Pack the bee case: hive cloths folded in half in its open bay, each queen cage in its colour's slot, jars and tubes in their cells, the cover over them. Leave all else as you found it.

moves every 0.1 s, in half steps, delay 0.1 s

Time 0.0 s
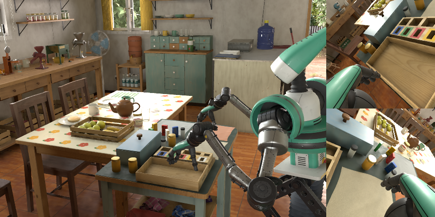C517 R557662688500600500427501568096t515488623i521606624m504606625r487607622l472604602e644662675 L520666583500600500574500433096t515512623i521394624m504394625r487393622l472396602e580656504

hold
B503498504
B509493514
B518487529
B527481543
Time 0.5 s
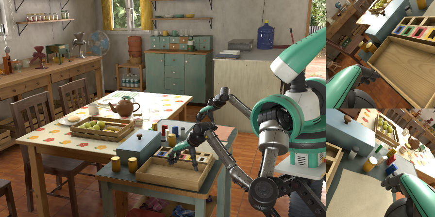C517 R552662688500600500424500565096t515488623i521606624m504606625r487607622l472604602e640662679 L519666581500600501577501436096t515512623i521394624m504394625r487393622l472396602e583656505

B535477553
B540474560
B541473563
B540474561
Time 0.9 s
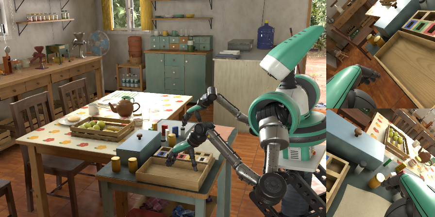C517 R532662690500600499414501552096t515488623i521606624m504606625r487607622l472604602e621662694 L517666579500600500586500449096t515512623i521394624m504394625r487393622l472396602e592656513

B536477555
R501498497 B530480547
B522485535
B513491520
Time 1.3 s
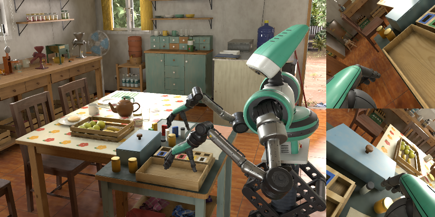C517 R515663688501600499408501539096t515488623i521606624m504606625r487607622l472604602e602662704 L515666575500600500592500461096t515512623i521394624m504394625r487393622l472396602e599656521

hold
hold
hold
hold
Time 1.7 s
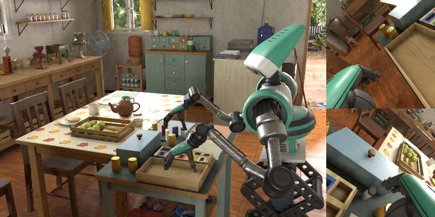C517 R514662686500600500408500538096t515488623i521606624m504606625r487607622l472604602e601662705 L516666574500600500593500462096t515512623i521394624m504394625r487393622l472396602e600656522

hold
R519500507500490500500r500499500l500499500e516502523 L500498531500510500500r500501500l500501500
R541500507500480500500t500502501i500498501m500498500r500498500l500499501e533504546 L500496560500522500500t500498501i500502501m500502500r500502500l500501501
R555500509500474500500t500506502i500497501e543508548 L502492577500528500500t500494502i500503501
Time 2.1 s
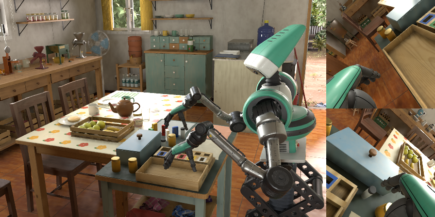C517 R517662688500600500405500532096t515488623i521605624m504606625r487606622l472603603e604662709 L515666581500600500590500456096t515512623i521395624m504394625r487394622l472397603e596654521

R555502509500472500500t500502501i500498501r500498500 L502492581500528500500t500498501i500502501r500502500
R554502510500470500500t500506501i500496501m500498500l500499501 L502494586500530500500t500494502i500503501m500503500l500501501
R554502510499468498500t500501500i500498500m500497500r500498500 L502496588500532500500t500499500r500502500
R554502510499468498500t500504501m500499500l500498501 L505496589502532499500t500496501m500501500r500502500l500502501
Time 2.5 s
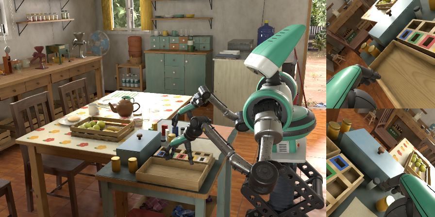C517 R529663689500600500401500511092t515493624i521598626m504603625r488603622l472603603e614665716 L516665598500600499578500438093t515506625i521398626m504397625r488396622l472397603e581647520

R554504510500468500500t500509502i500499500m500498500r500497500l500498501 L506496590502532499500t500501500i500499500m500502500r500502500e426476518
R554506510500468500500t500499500i500503499m500499500r500498500 L505496593503534501500t500497501i500499500r500502500l500501501e427496538
R553506508502466499500t500507501i500502499m500497500r500497500l500499500 L506494595503536501500t500489502i500504501m500504500r500503500l500501500e430518556
R551508509501466497500t500495499i500507498 L508494598503536501500t500499500i500503500e435532572
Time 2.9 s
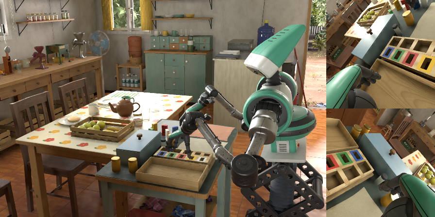C517 R540664691500600500401500488086t515497626i521595627m504601625r488601622l472598606e625667721 L517664617500600499561499421088t515503626i521399626m504400625r488399622l472400605e566645527

R548506508499464498500t500499499i500504498m500496500r500497500 L508496598503536501500t500495501r500503500l500501501e440536582
R546508509499464498500i500504498l499502499 L510496599503536501500t500507498i500495498m500502500
R546510507500464500500t500501499m500497500r500497500l499501500 L512498599500536500500t500501498i500496498m500503500r500503500l500502501
R543510506500464500500m500498500 L512496599500538500500i500496498l500501500
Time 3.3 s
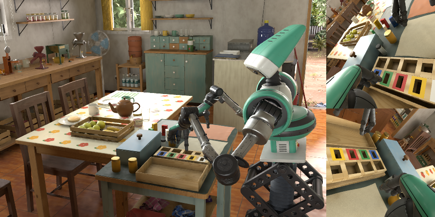C517 R550665692500600500407500463085t515497625i520595627m504597625r488598622l473596607e634667725 L519664637500600499539499408085t515503625i521404627m504403625r488402622l472402605e554652544

R541510507499464498500t500502500m500497500r500497500 L513498596502538499500t500498499m500503500r500503500l500501500
R537510507499464498500t500503500i500507498m500499500 L515498595503536501500l500501501
R532510507499464498500t500513501i500501500m500496500l500499500 L515498595503536501500t500498500i500499498m500502500r500503500l500502502
R529512504500466500500t500502500i501504498m500498500r500499500l500498501 L516498592503536501500t500495501i500495499r500501500
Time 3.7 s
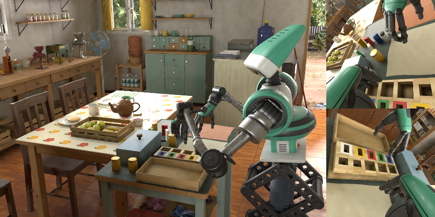C517 R557667694500600500420500440080t515501625i520597627m504595625r488595622l472596607e642665728 L522664657500600499513499401081t515501624i521404627m504406625r488405621l472403606e547653563

R526514503500466500500t500500499i501497499m500497500r500498500l500498501 L516500592502534499500t500485501i500499500m500504500r500501500
R524516504500470500500t500496499i500496498 L517506590500528500500t500499500i500499499m500502500r500502500
R521518503499472498500t500500499m500498500r500497500l500498501 L518514587501522502500t500501499i500505499m500502500r500503500l500502501
R521524503501474497500t500508501i500504500m500497500 L519526584503520501500t500503500i500501500m500501500
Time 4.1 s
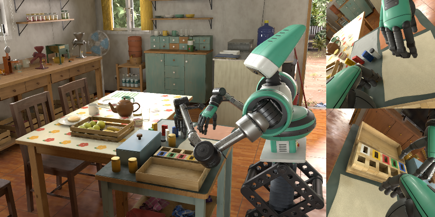C517 R562671694500600500435500424075t515502624i521592625m504592625r488593622l472594607e646665729 L526665676500600499492499400074t515495625i521404626m504408625r488407621l472405607e543652580

R519528502502474499500t501517500i500499501m500494500r500498500l500498501 L520534583502520499500t500490500i500500501m500504500l500502501
R516532501500476500500t500503500i500497500m500499500 L521542581502520499500t499500500i500502499m500502500r500501500
R514534502500476500500t500505500i500492499m500499500r500498500l501498501 L520546579503518501500t500501500i500505499m500502500r500502500l500502501
R514534502499478498500t499491500i500503499m500501500 L520550573503516501500i500506498
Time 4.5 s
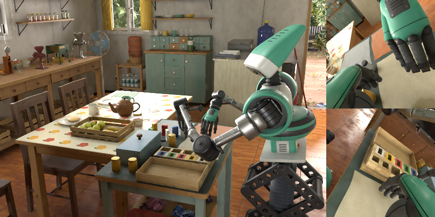C517 R566677695500600500449500414064t515511625i521590626m504589625r488591622l472592608e649664729 L530673693500600499477499403069t515493625i521407626m504411625r488409621l472407608e545651595

R512534501500478500500t500495500i500498500m500499500r500498500 L521550570502516499500t500494500i500496500m500502500
R507534501500478500500 L521548566502516499500t501484499i500500502m500505500r500501500l500501500
R504530500500480500500i500496500 L518544560501514502500t500501500i500502500m500501500
R504518500 L511528537501510502500t500495500i500511500m500502500
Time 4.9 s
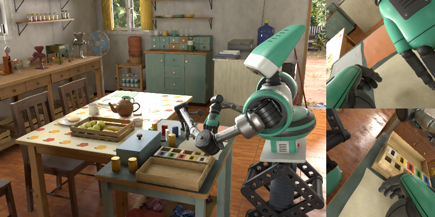C517 R568684695500600500463500407067t515506625i521588626m504588625r488589622l473591609e650664729 L534684707500600499466499406059t516485624i520408627m504414625r488411621l472410609e549650607

R502506499 L504510513t499510500i501504499m500498500
Lm500498500l501502501
Li500498499
Ll500501500
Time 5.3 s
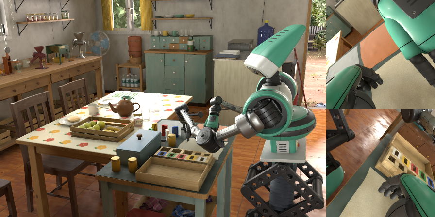C517 R568685695500600500465500406067t515506625i521588626m504588625r488589622l473591609e650664729 L535685708500600500464500407066t514493625i521412626m504412625r488411621l473410609e550649609

Ll500499500
R500500500
R500508500 L500508500
R502518499 L500516500
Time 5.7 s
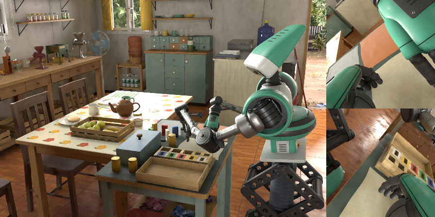C517 R568686695500600500464500407067t515506625i521588626m504588625r488589622l473591609e651664729 L535685709500600500465500406067t514494625i521412625m504412625r488411621l473411609e550650609

R502524499 L500524500
R500526500e506508488 L500526500
R499526498 L502528499
R501526497 L503526501
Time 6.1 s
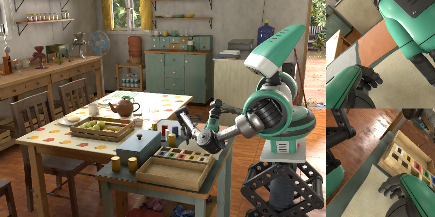C517 R568691695500600500464500407067t515506625i521588626m504588625r488589622l473591609e652666727 L535691709500600500465500406067t514494625i521412625m504412625r488411621l473411609e551651609

R502526499 L501524502
R500522500 L500520500e499500498
R500512500 L500514500e496498495
hold
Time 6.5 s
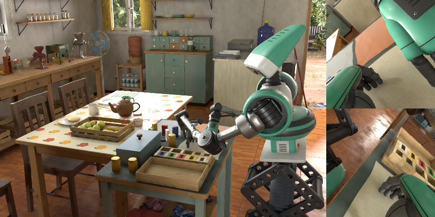C517 R568695695500600500464500407067t515506625i521588626m504588625r488589622l473591609e653666727 L535695709500600500465500406067t514494625i521412625m504412625r488411621l473411609e551651609

hold
hold
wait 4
R501500497
hold
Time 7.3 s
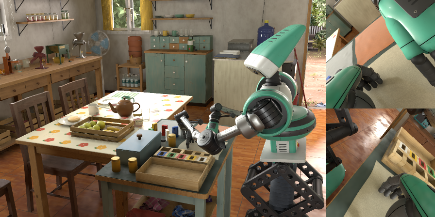C517 R568695695500600500464500407067t515506625i521588626m504588625r488589622l473591609e653666727 L535695709500600500465500406067t514494625i521412625m504412625r488411621l473411609e551651609

hold
R500498500
hold
R500500500 L500500500
R500506500 L500504500
R500508500
hold
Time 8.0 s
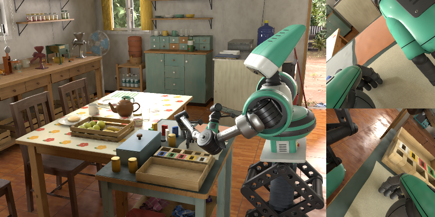C517 R568696695500600500464500407067t515506625i521588626m504588625r488589622l473591609e653666726 L535696709500600500465500406067t514494625i521412625m504412625r488411621l473411609e551652609

L500500500
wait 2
R500504500 L500502500
Rt500502500i500499500m500498501r500497500l500497501 Lt501498500i500502500m500502500r500503500l500501500
Rt500506500i500498500m500498500r500494500l500494501 L500502500t501494500i500504500r500507500l500505500
R500506500t501519499i500491500m500495500 Lt500499500i500502500r500502500l499500500
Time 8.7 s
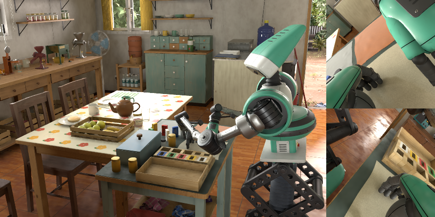C517 R568696694500600500464500407066t515506625i521587626m504587625r488587622l473589609e654666726 L535696709500600500465500406066t515494625i521413625m504412625r488412621l473412610e551652609

Rt502531495i500484499m500491499r500496500l500496500 Lt500494500i500504500m500503500r500504500l499502499
Rt502534494i500482499m500489499r500497500l500498499 Lt501487499i500508500m500505500r500504500l499502498
R501506502t502526494i500483498m500488499r500493500l500494500 L500502500t501476497i500513499m500508499
Rt500506499m500490500r500488500l500489500 Lt502472495i500515499m500511499r500505500l500503499
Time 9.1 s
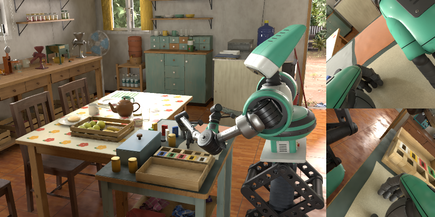C517 R568696694500600499464499407027t517537620i521579626m504578624r488582622l473583609e653667726 L535696709500600500465500406054t515485624i521420625m504414625r488418621l473418609e551652609

Rt499496501i500490498m500494500r500491500l499492500 Li500513499m500512499r500507500l500506500
Rt499485504i500499500m500502501r500499500l500499500 Lt500493499i500508500m500509500r500509500l500508500
Rt498477504i500507501m500508501r500507500l500507500 Lt499503501i500504500m500507500r500511500l500510500
Rt499477504i500510501m500510501r500509500l500509500 Lt499507502m500506500r500509500l500508500
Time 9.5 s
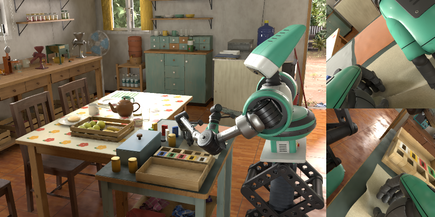C517 R568696694500600499464499407023t516534621i521572624m504572624r488574622l472576609e654667726 L535696709500600500465500406019t517463621i521433624m504426624r488427622l473425609e551652609

Rt499476503i500511501m500509501 Lt499506502i500501500r500507500l500506500
Rt500477502i500511501m500508501 Lt499505502m500502501l500504500
Rt500475501i500512500 Lt500504502
Rt500476500i500509500m499504500 Lt500503501i500501500r500502500l500502500
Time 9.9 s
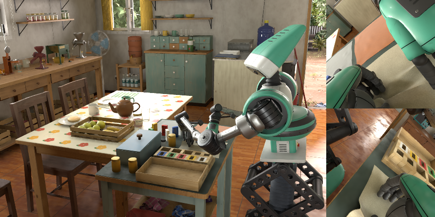C517 R568696694500600500464500407044t515521624i521580626m504581625r488581622l472583609e653667726 L535696709500600500465500406024t515471623i521433625m504431625r488435622l472433609e551652609

Rt500479500 Lm500501500l500502500
Ri500499500 Lr500502500
Rt501505500i500495500m500499500r500497500l500497500
Rt502524497i500487499m501494499 Lt500502500
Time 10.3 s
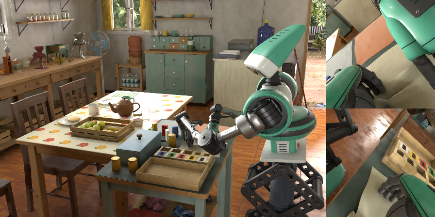C517 R568696694500600500464500407060t515508624i521584625m503583625r488581622l472583609e653667726 L535696709500600500465500406025t515472624i521433625m504431625r488437622l472435609e551652609

Rt503538492i500482498m501490498
Rt503537491i500482497m500488498r500497500l500497500
Rt502521494i500488498m500490499r500492500l500492500
Rt498473505i500511501m500507502r500503500l500503500 Li500499501
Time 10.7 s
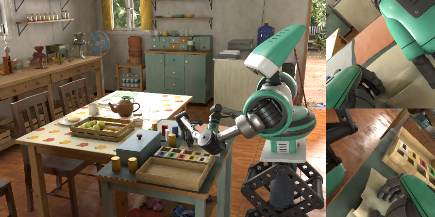C517 R568697694500600500464500407011t517544617i521568623m504572623r488578622l472579609e654667726 L535696709500600500465500406025t515473624i521434625m504431625r488437621l472435609e551652609

Ri500518502
Ri500521502m500511502
Rt499485502i501516501m500509501
R500500500500500500500t500485502i501514501 L500500500
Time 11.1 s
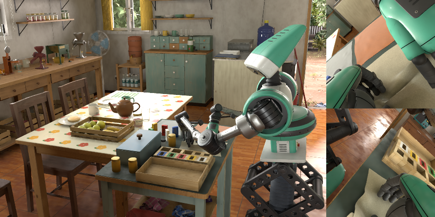C517 R568696694500600500464500407042t515523623i521581625m504578625r488581622l472583609e654666726 L535696709500600500465500406026t515474624i521434625m504432625r488437621l472435609e551652609

Rt500484501m500506501
Rt500487500i500503500m500502500
Rt500490500i500494500m500498500
Ri500491500 Ll500501500
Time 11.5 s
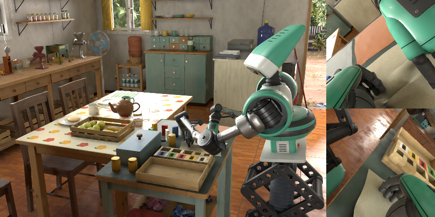C517 R568696694500600500464500407061t515510624i521589626m504583625r488581622l472583609e654666726 L535696709500600500465500406026t515474624i521433625m504432625r488437621l472435609e551652609

Rt500496500m500498500
Rm500499500
Rt501494499i499503499m500504500r500505500l500505500
R499504503t501491499i499507499m500507500r500508500l500507499 L500502500t500501501r500499500l500498500
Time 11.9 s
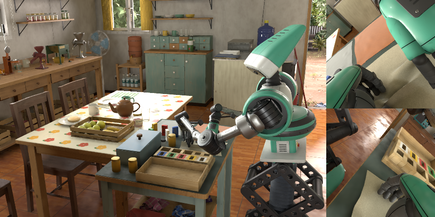C517 R568696694500600500464500407059t515508624i521582626m504581625r488581622l472583609e654666726 L535696709500600500465500406026t515474624i521433625m504432625r488437621l472436609e551652609

L500504500t500502501i500498500m500499501r499495500l500495500
R498504496t500491500i500504500m500507500 L497504499t500504501i500495500m500497501r500491500l500491500
R497504493t500493500i500500501 Lt500501500i500497500m500499500r500494500l500494500
R495504489m499505501 L496504497t500506500i500492500m500494500r500493500l500492500
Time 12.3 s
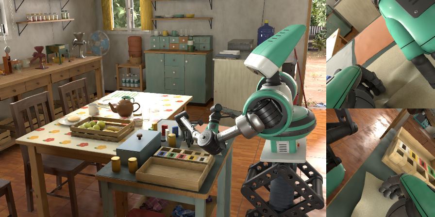C517 R568696694500600500464500407070t515502624i521589625m504586625r488589622l472590609e653667726 L535696709500600500465500407029t515475624i521432625m504431625r488431622l472429609e551652609

R495504489t500496500m499502501r500499500 L496504495t500503500i501497500m500497500r500499500l500499500
R497504488t500508501i500498500m500498500r500494500l501495501 L496504495t500510500i501491500m500492500r500494500l500495500
R496506487t500518501i500495500m500495500r500493500l501494501 L497504495t500506500i500494500m500496500r500499500l500499500
R495506485t501527499i500492499m500494499 L497504495t500512500i500489500m499490500r500494500l500494500
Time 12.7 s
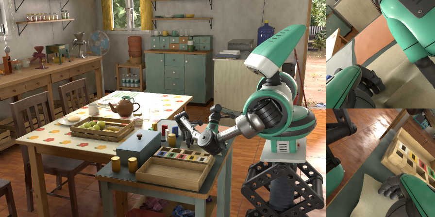C517 R567696692499600500464499407068t515502625i521583626m504586625r488586622l472587609e652667725 L534696708499600500464500407037t515479624i521427625m504426625r488426622l472425609e551652608

R493504486t501520499m500495500r500496500l500496500 L497504495t500508500i500493500m499494500r500498500l500498500
R493504486t501513499m500496500r500495500l500495500 L496504495t500512500i500489500m500490500r500494500l500494500
R495504485i500497500m500494500r500491500l500492500 L496502495m500494501r500497500l500497500
R495504485t500505499m500495500r500491500l500492500 L496502495t500511500i500491500m500491501r500494500l501496500
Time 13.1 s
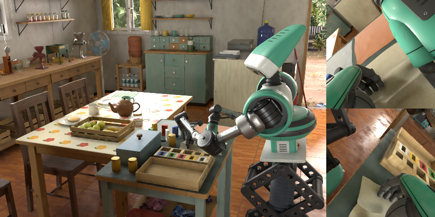C517 R566696690500600501464501407046t515516625i521575625m504579625r488579622l473581609e651668725 L534696707500600500465500406054t515488624i521418625m504418625r488421622l472419609e551652607

R495504485t500503499m500496500r500493500l500493500 L497502495t500508500i500493500l501496500
R495504485i500501501r500495500l500495500 L497504495t500502500i500497500m500492500r500495500l500495500
R495504485t500502500m500498501 L497504495i500500501m500491500r500495500l500494500
R495504485i500502501r500497500l500498500 Lt500497500i500502500m500491500l500497500
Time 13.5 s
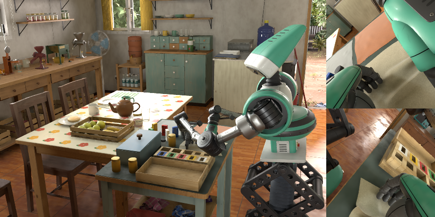C517 R565696687500600500464500407039t515517624i521569624m504574624r488570622l473572609e649669724 L533696706499600500465500406069t515496624i521410625m504414625r488416622l473414609e551652606

R495504485m500499501l500498500 L498502496t500500501i500501500m499491500r500496500
R495504485i500503501r500498500l500497500 L497502495t500501500r500497500l500498499
R495504485 L497502495t500501500
R497504488m500501501r500498500 L496504495t500502500m500501501
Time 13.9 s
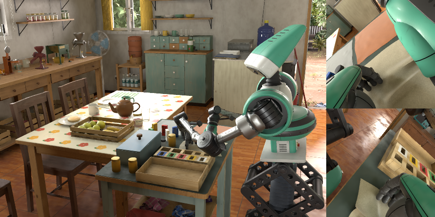C517 R564696685500600500464500407039t515515624i521568625m504571625r488568622l473569609e648669723 L533696706499600500465500406071t515494625i521411625m504405625r488411622l473410609e550653606

Lt500503500m500504501
Lm500506501
R498504496t500504500i500503501m500501500l500499500 Lt499503500m500507501
Lt500498500i500503500m500501500r500503500l500503501
L498504496t500493500i500505500m500501500
